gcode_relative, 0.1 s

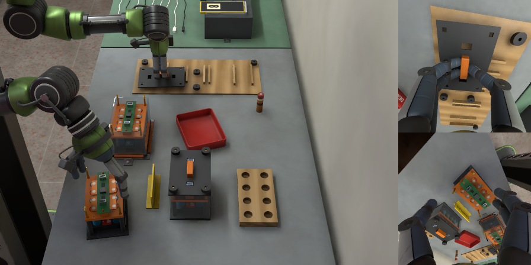R 338 -221 173, 0 0 -100, -94 34 0, 106, tips 0 -62 145, 12 61 146, -12 61 147. L 323 356 38, 0 0 -100, -21 98 0, 10, tips 0 13 144, 12 -14 146, -12 -14 146. Base. Camera 685 -898 1004, -14 71 -69, 98 19 0

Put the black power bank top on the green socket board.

T1 G91 G1 X0.3 Y0.1 Z-0.2 A0.0 B0.0 C0.0 S106.2
T2 G91 G1 X-0.3 Y-1.1 Z11.3 A0.0 B0.0 C-0.5 S0.0
